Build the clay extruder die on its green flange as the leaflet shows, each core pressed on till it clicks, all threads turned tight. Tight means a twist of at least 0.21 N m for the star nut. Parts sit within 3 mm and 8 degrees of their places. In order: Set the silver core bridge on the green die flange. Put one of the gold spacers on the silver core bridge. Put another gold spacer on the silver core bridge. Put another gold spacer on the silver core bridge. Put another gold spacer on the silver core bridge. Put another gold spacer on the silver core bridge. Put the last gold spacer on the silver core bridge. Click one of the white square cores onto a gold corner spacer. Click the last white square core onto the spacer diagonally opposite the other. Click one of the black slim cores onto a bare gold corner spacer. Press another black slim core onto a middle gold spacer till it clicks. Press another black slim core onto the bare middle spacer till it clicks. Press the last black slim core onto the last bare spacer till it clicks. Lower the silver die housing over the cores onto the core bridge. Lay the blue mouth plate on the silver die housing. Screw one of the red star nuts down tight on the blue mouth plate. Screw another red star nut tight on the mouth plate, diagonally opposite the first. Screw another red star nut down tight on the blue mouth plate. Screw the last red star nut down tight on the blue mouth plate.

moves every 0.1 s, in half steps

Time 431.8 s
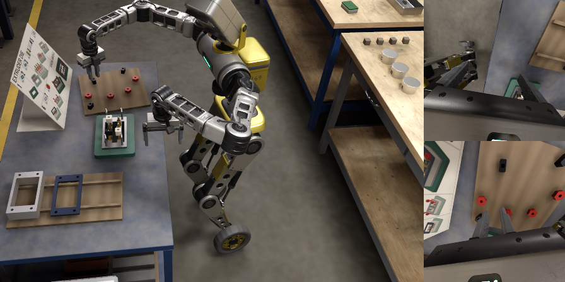C544 R382802652500600499573501568024e432747703 L470787538500600500401500485110e529736498

R458508613502540499500
R462518597502534499500
R475538567500524500500
R487556535501512502500
R495554514
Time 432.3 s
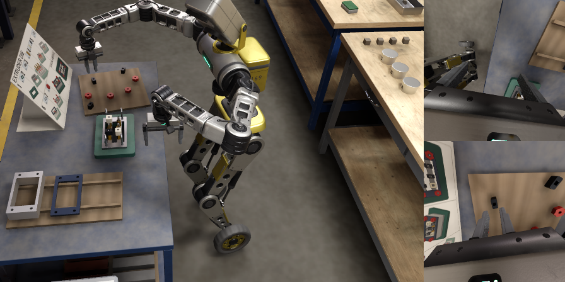C544 R376809670500600499586500550024e436750710 L470787538500600500401500485110e529736498

R499538502e498506499
R498518501500500500500
R499506498
hold
hold
hold
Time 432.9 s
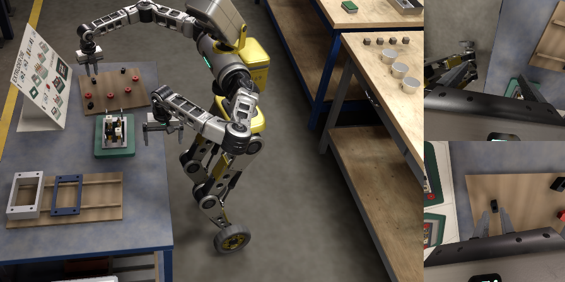C544 R376815671500600500587500550024e436751710 L469787538500600500401500485110e529737498

R500516500500500500505
R500532500
R500540500
R500536500
R500530500
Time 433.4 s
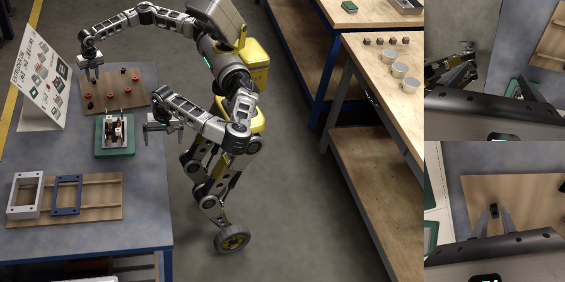C544 R376822671500600500587500550029e435754709 L469787538500600500401500485110e529737498

R500522500
hold
R500502500
hold
hold
R500500500502500499471
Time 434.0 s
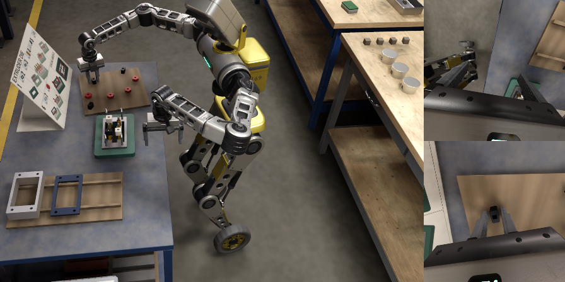C544 R376825671500600500586500550029e435755709 L470787538500600500401500485110e529737498

hold
R500500500500500500500
hold
R500486500
R500464500
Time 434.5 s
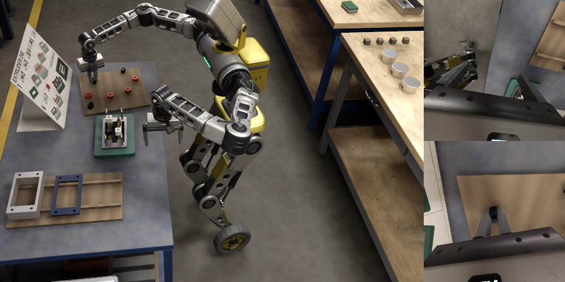C544 R376824671500600500586500550015e435755709 L469787538500600500401500485110e529737498

R503438495500498500500
R506422486500494500500
R517426464500486500500
R534446435500474500500
R546464411500464500500
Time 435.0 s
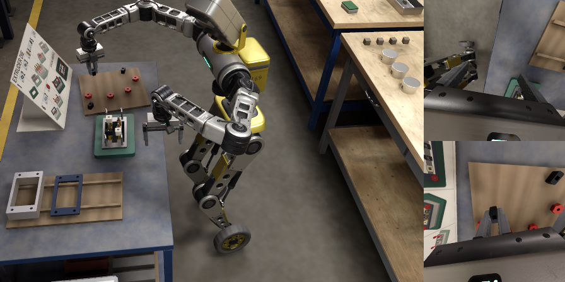C544 R379807663500600500581500559015e435749709 L470787538500600500401500485110e529737498

R552470396500460500500
R555476391500458500500e479484454
R555482391500456500500e479482448
R556490393499456498500
R555494391499456498500
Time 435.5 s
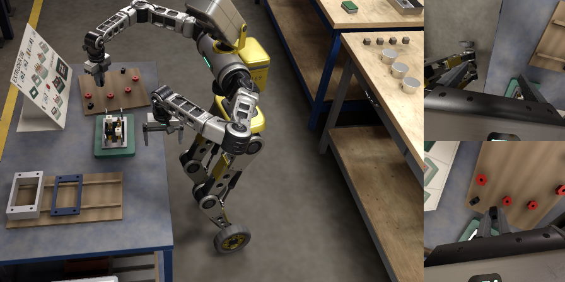C544 R392802638499600501555500583015e430745697 L470787538500600500401500485110e529737498

R555498391500456500500
R555500391500456500500
R557500391500456500500
R557500391500456500500
R554500394498458501500
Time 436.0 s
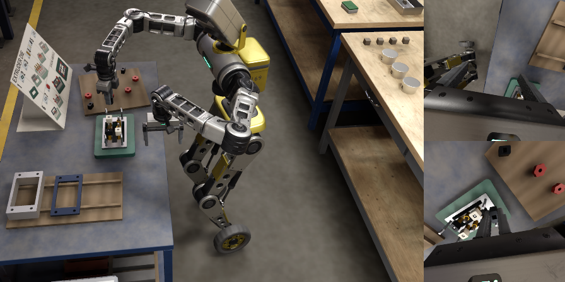C544 R407801609500600501517499599015e427745675 L469787538500600500401500485110e529736498

R550500401498460501500
R542506418500466500500
R531520440500474500500
R519526464498486501500
R508522483498494501500
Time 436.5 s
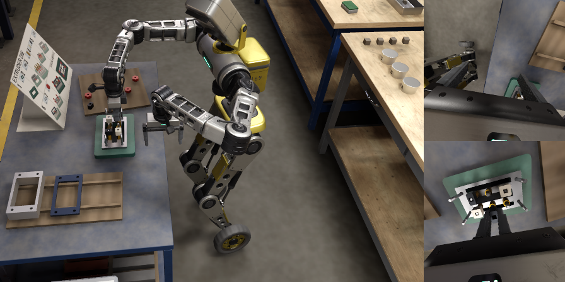C544 R419805586499600501486499599015e428748658 L469787538500600500401500485110e529736498

R501514496
R500508500
hold
hold
R502508499
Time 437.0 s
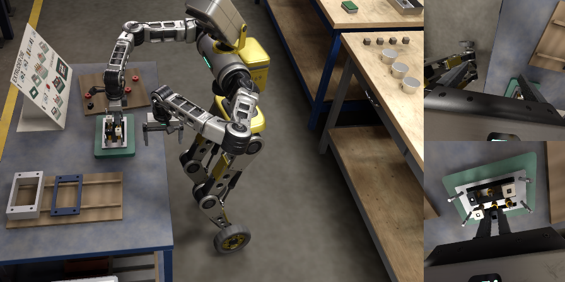C544 R419807586499600500485500599015e429749657 L470787538500600500401500485110e529736498

R504518499
R504524499
R500524500499500498500
R500522500
R500518500
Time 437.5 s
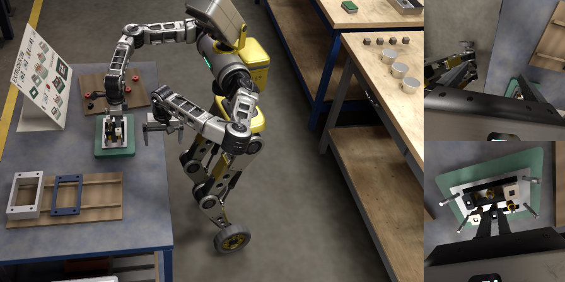C544 R419812586500600500485500599015e429752657 L469787538500600500401500485110e529736498

R500516500
R500520500
R500524500
R500526500
R502512499
R502500499
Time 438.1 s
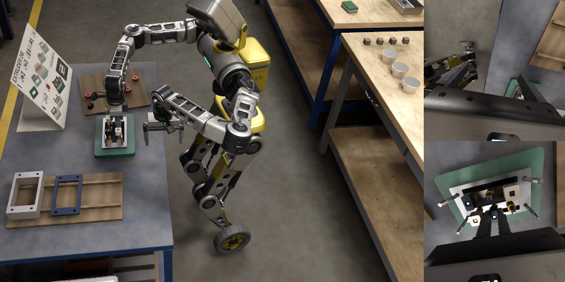C544 R419813586500600500485500599015e429752657 L470787538500600500401500485110e529736498

R502498499
hold
hold
hold
R502498499502500499510
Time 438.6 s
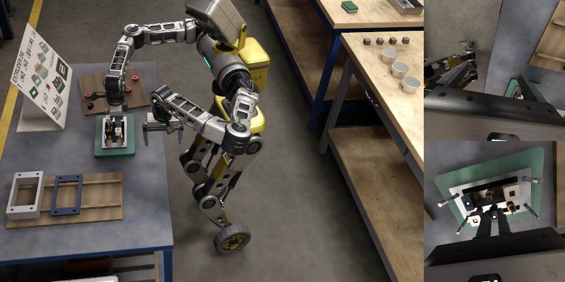C544 R419813586500600500485500599017e429752657 L469787538500600500401500485110e529737498

R502498499502500499509
R500494500500500500500
R498474501
R497450503500504500500
R487440514500518500500
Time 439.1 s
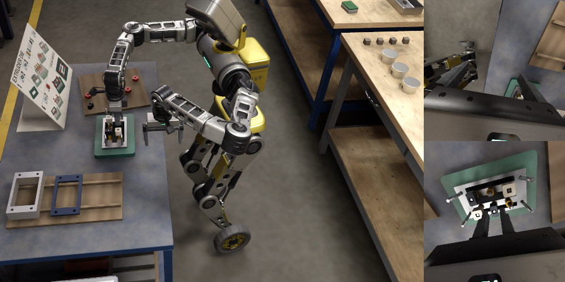C544 R419806586500600500487500599024e429749657 L470787538500600500401500485110e529736498

R474448528500540500500
R454470546499566498500
R442492560499588498500e493488550
R436502567500598500500
R434504570500602500500
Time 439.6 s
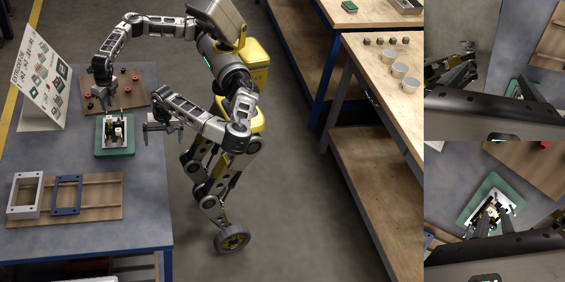C544 R405801600500600500556500583024e427745668 L469787538500600500401500485110e529736498

R434504570500602500500
R434504570500602500500
R434504568500600500500
R436506567500600500500
R441510564502594499500
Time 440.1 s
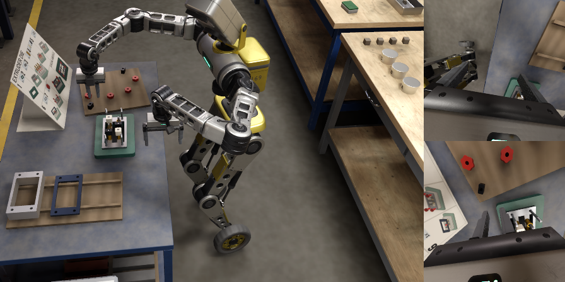C544 R388802619500600499600500505024e427746679 L470787538500600500401500485110e529736498

R447516556502582499500
R463538539501558502500
R479556522501532502500
R492554508500512500500
R498538501
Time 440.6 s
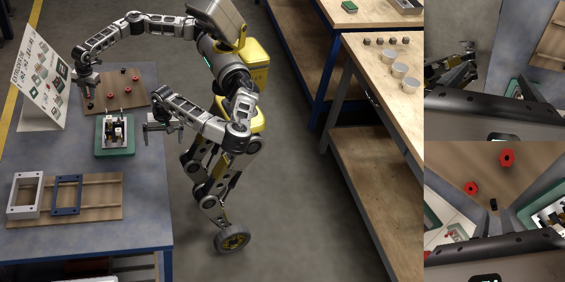C544 R381813626500600499595499468024e427751682 L469787538500600500401500485110e529736498

R500520500
R500508500
hold
hold
hold
R500516500500500500505
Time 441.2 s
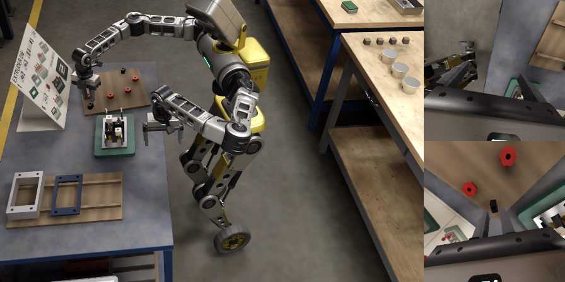C544 R381815626500600499595500468024e427752682 L469787538500600500401500485110e529736498

R501532502
R501540502
R500536500501498502500
R500530500
R501522502
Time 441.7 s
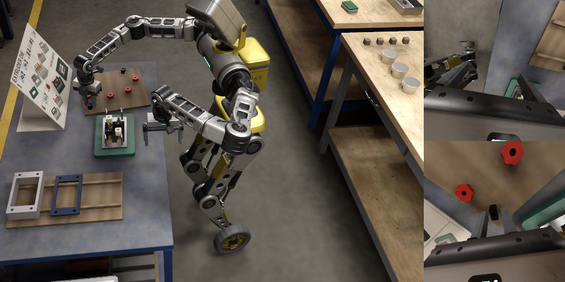C544 R381823626500600500595500469029e427756681 L469787538500600500401500485110e529736498

hold
R500504500
hold
R500500500
R500500500502500499471
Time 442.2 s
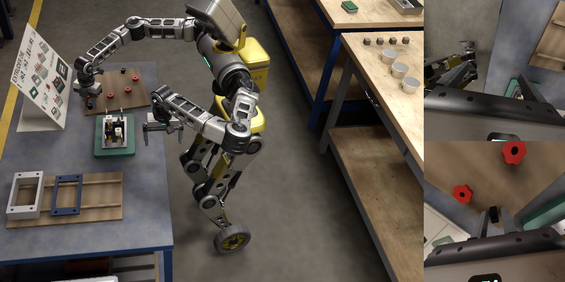C544 R381825626499600500595500469029e427757681 L469787538500600500401500485110e529736498

hold
hold
hold
R500494500
R500472500
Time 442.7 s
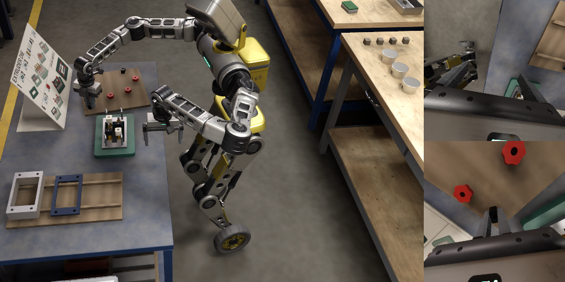C544 R381825626500600501595500469015e427756680 L469787538500600500401500485110e529736498

R501444498500502500500
R509420487500510500500
R521410469500522500500
R539422439499544498500e501456475
R559446413499564498500
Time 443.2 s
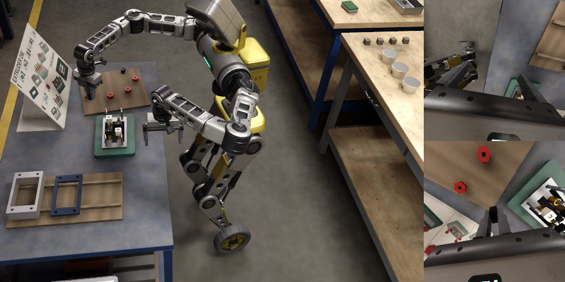C544 R387804617500600500585500447015e427747679 L470787538500600500401500485110e529737498

R569468398500576500500
R572482391500582500500
R572494393499580498500
R568502400500576500500
R555512421500562500500
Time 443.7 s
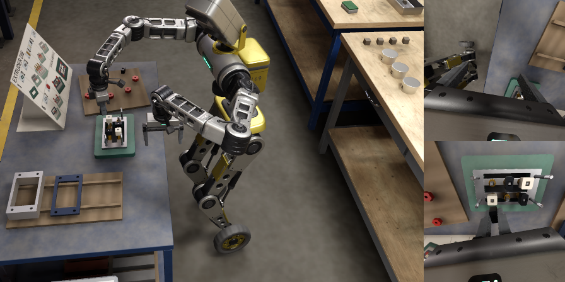C544 R406802590500600501530500405015e428744660 L469787538500600500401500485110e529737498

R538522444500544500500
R521526469498524499500
R507522488498510501500
R501512498
R500506500
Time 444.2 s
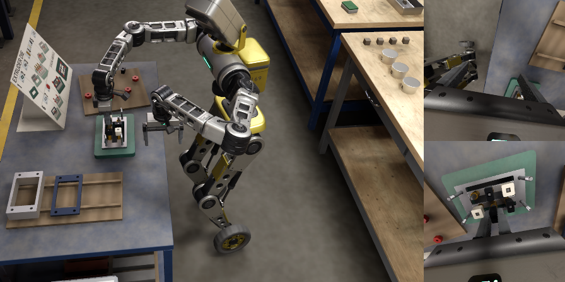C544 R410806584500600500515500401015e430746653 L469787538500600500401500485110e529737498

hold
hold
hold
R501508502
R501516504500502500500
R501524502
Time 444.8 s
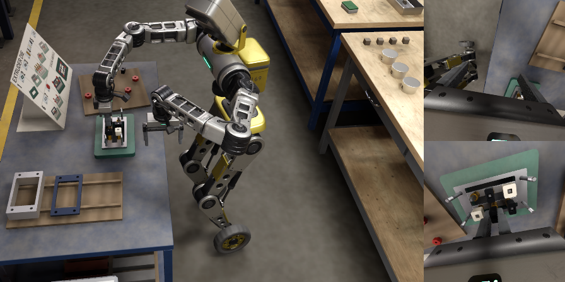C544 R410809584500600500514500401015e430747654 L469787538500600500401500485110e529737498

R500524500
R500522500
R500516500
R500516500
R500520500
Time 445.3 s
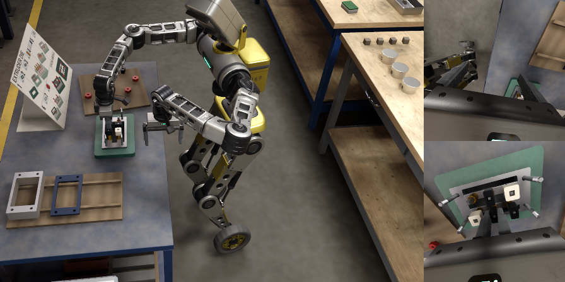C544 R410813584500600500514500401015e430750653 L470787538500600500401500485110e529737498

R500524500
R500524500
R501512502
R501500502
R500496500
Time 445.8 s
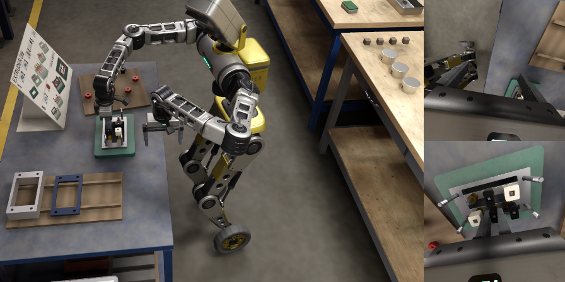C544 R410813584500600500514500401015e430750653 L469787538500600500401500485110e529737498

hold
hold
hold
R500496500502500499510
R500496500502500499509
hold
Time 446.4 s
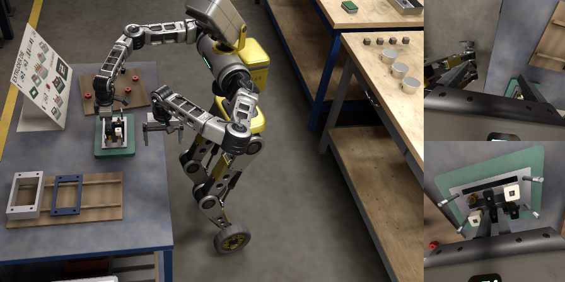C544 R410813584500600500514500401015e430750653 L469787538500600500401500485110e529737498

hold
hold
hold
R501498502
R501478502
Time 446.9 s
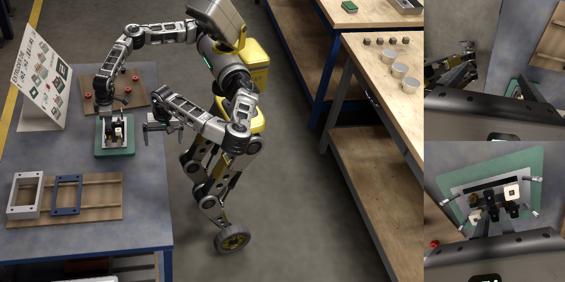C544 R410812584500600501514501401024e430749653 L469787538500600500401500485110e529737498

R501452504
R499442519500494500500
R497446542500486500500
R496466576500474500500
R496488605500464500500
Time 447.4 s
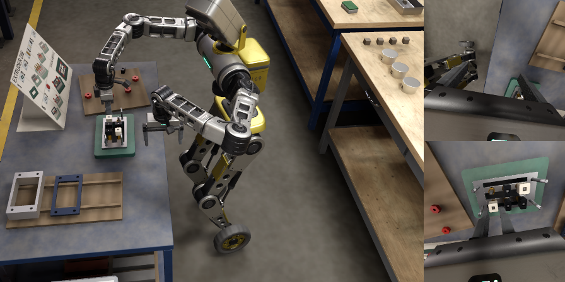C544 R409800596500600500528500404024e428743663 L470787538500600500401500485110e529737498

R496500621500458500500
R497504625499456498500
R497504625501456498500
R495504626502456499500e523500614
R495504626502456499500e533500611
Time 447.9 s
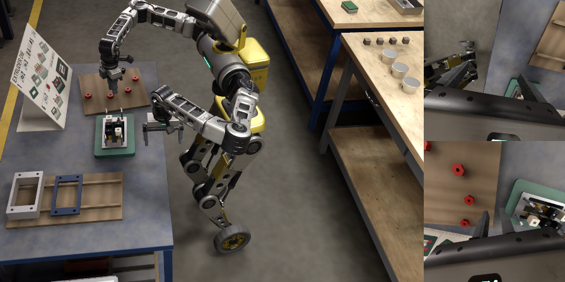C544 R408801629500600500563500422024e430743695 L469787538500600500401500485110e529737498

R495504626502458499500e542504609
R495504626502458499500e551506604
R495502626500456500500
R497502625500456500500
R497502625502456499500
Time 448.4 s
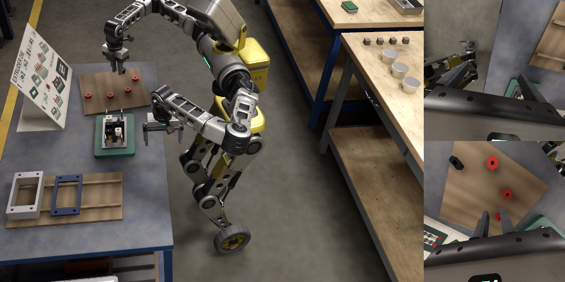C544 R407801663499600500588501453024e444745722 L470787538500600500401500485110e529737498

R495502624502456499500
R496504621502458499500
R496510613502462499500
R497520596500466500500
R497540563500476500500
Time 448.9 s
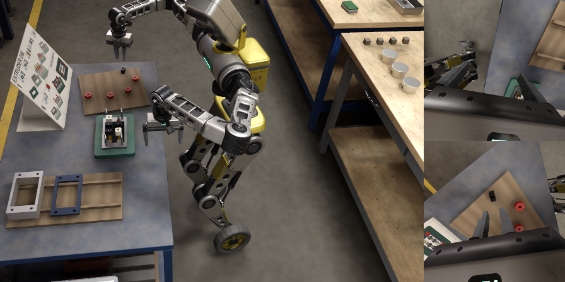C544 R406804690499600500599501484024e462749737 L470787538500600500401500485110e529737498

R499554534502488499500
R499550513
R499536502
R499520498
hold
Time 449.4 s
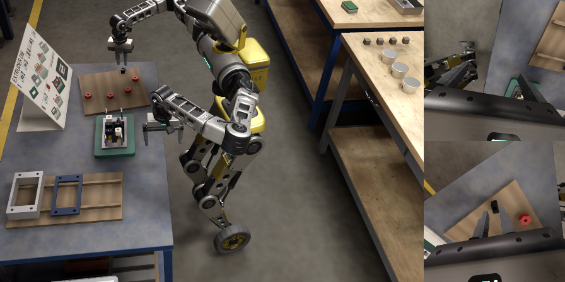C544 R406815695500600501599500489024e463751738 L469787538500600500401500485110e529737498

hold
R500500500
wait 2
R500516500500498500505
R502532499
R502540499
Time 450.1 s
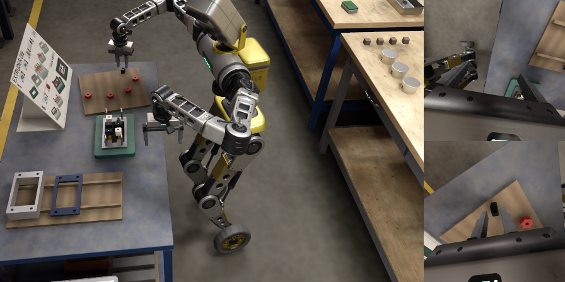C544 R406818695500600501599500490029e463751738 L470787538500600500401500485110e529737498

R499538498498500501500
R499530498
R500520500
R500510500
R500504500
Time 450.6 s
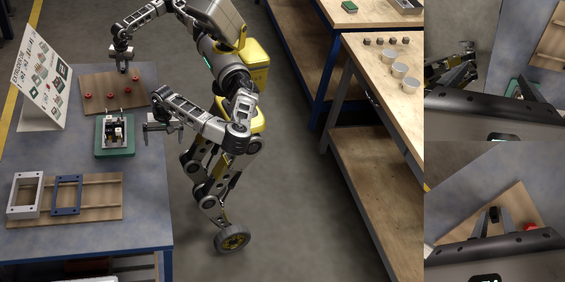C544 R406825694500600500599500490029e462752738 L469787538500600500401500485110e529737498

hold
hold
R500500500499500498471
hold
R500500500500500500500
hold
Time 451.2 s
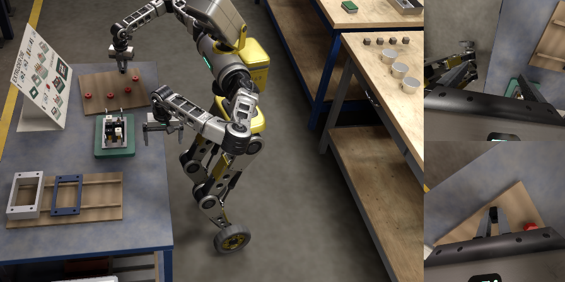C544 R406825694500600500599500490015e462752738 L469787538500600500401500485110e529737498

R500496500
R500474500
R499448496e505488505
R503428487500504500500e502486501
R503420472500512500500e493486496
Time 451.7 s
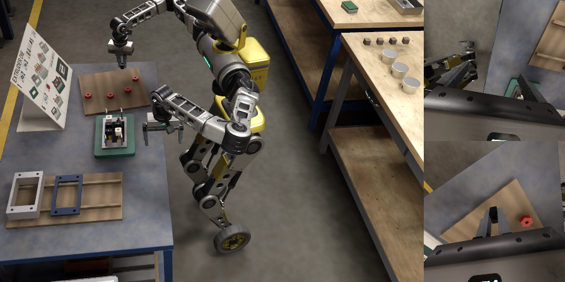C544 R406818694500600500599500489015e463751738 L469787538500600500401500485110e529736498

R508436440499524498500e474488482
R511456406499536498500e453486465
R512470387502542499500e437486451
R513474380502546499500e432486442
R516480377500548500500e431486432
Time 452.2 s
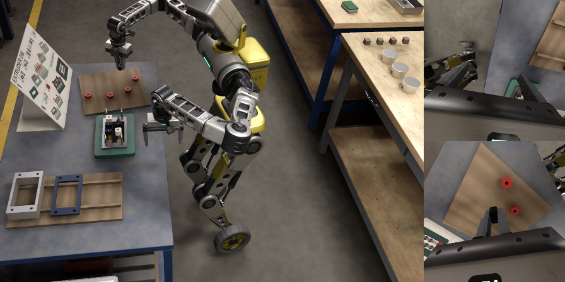C544 R409804673500600500592500462015e450747728 L470787538500600500401500485110e529736498

R516486375498548501500e433484423
R515492374498548501500e438484417
R515498374498548501500e441486406
R514500376500548500500
R514500376498548501500
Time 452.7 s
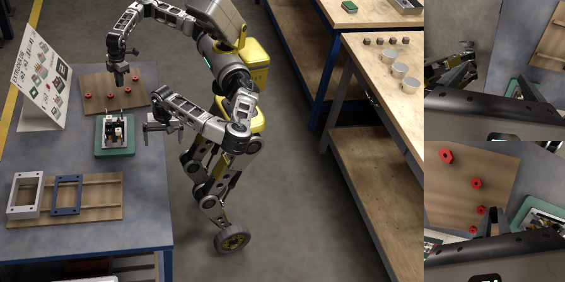C544 R413801636500600500564500423015e433743705 L469787538500600500401500485110e529736498

R516500375498550501500
R516500375498550501500
R515500380500546500500
R513502391500542500500
R510512414498532501500
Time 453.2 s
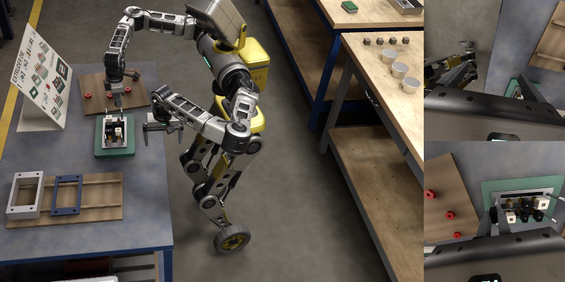C544 R417802604500600500526500403015e427743675 L469787538500600500401500485110e529736498

R505522443498524501500
R502524470
R501520489500504500500e501502489
R499510498
R498504501
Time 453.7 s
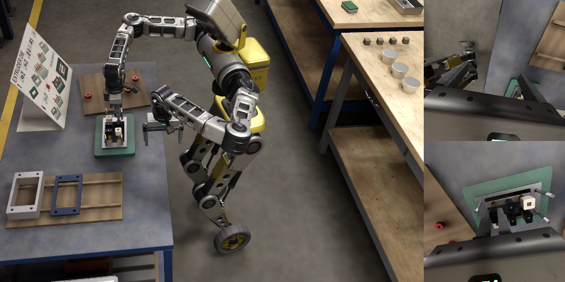C544 R418807595500600500515500401015e427745667 L469787538500600500401500485110e529736498

hold
hold
hold
R501508502
R501516502
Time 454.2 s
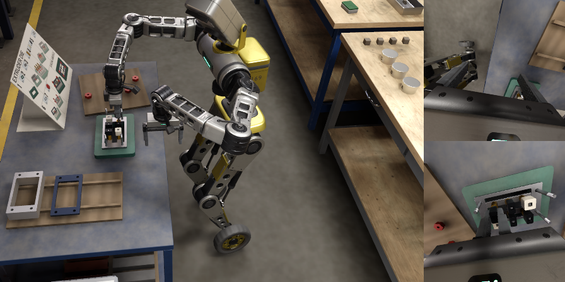C544 R418808596500600500515500401015e427745667 L470787538500600500401500485110e529736498

R501524502
R500526500
R498522501501500502500
R498516501
R500516500
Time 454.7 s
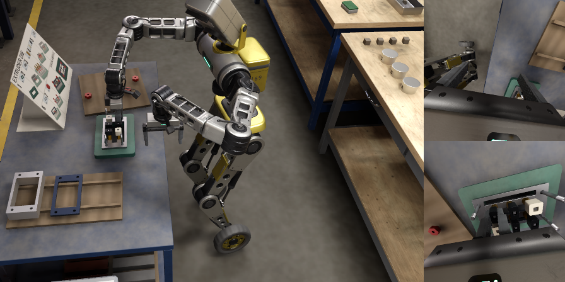C544 R418813595499600500515500401015e427748666 L470787538500600500401500485110e529736498

R500520500
R500524500
R501524502
R499512502
R499500502
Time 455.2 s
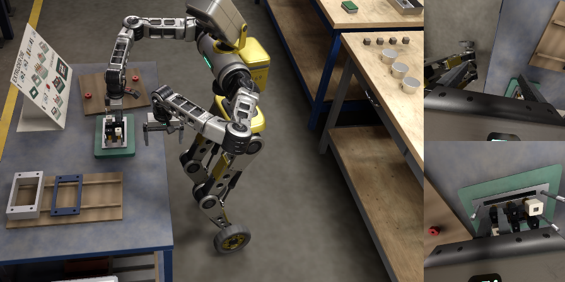C544 R418813595499600500515500401015e427748666 L470787538500600500401500485110e529736498

R499498502
hold
L500498500
hold
R500498500500498500510
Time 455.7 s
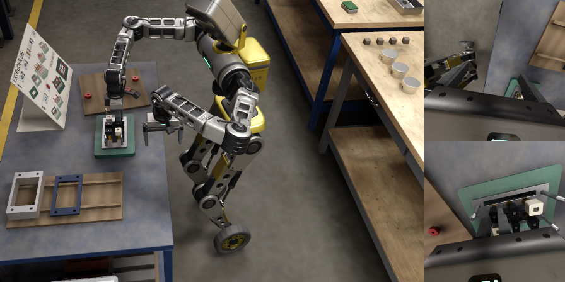C544 R418813595499600500515500401016e427748667 L470787538500600500401500485110e529736498

R498498501500498500509
R500498500
hold
R500496500
R500474500
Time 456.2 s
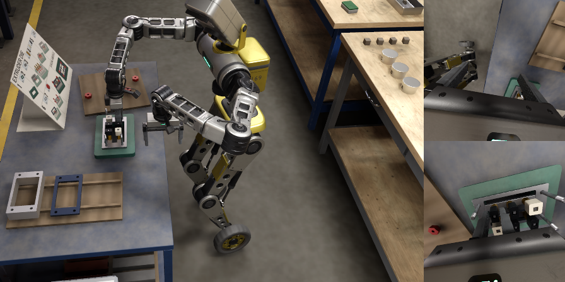C544 R418813595499600500516500401024e427748667 L469787538500600500401500485110e529736498

R501450504
R503436520
R508434543
R513446577
R517460607
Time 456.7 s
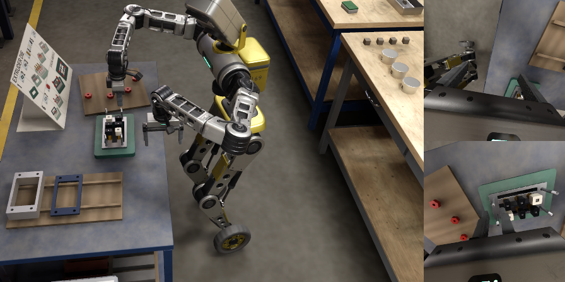C544 R420797608499600499516500401024e427740677 L470787538500600500401500485110e529736498

R519468623
R520468627
R521470623
R520472617
R517478599e547496589
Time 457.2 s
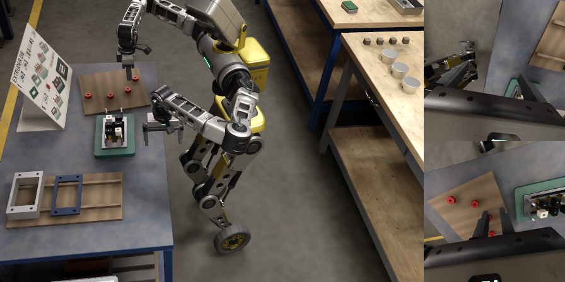C544 R425789640499600499516499401024e436739709 L470787538500600500401500485110e529736498

R513482579
R509488556
R506492536
R503496518
R500498508
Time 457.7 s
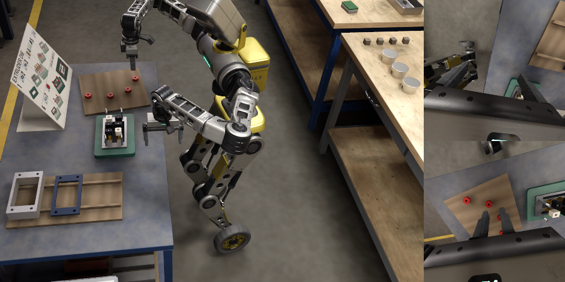C544 R427786650499600499516499401024e444739721 L470787538500600500401500485110e529736498

hold
R500500500502500499500
hold
hold
hold
B500500497
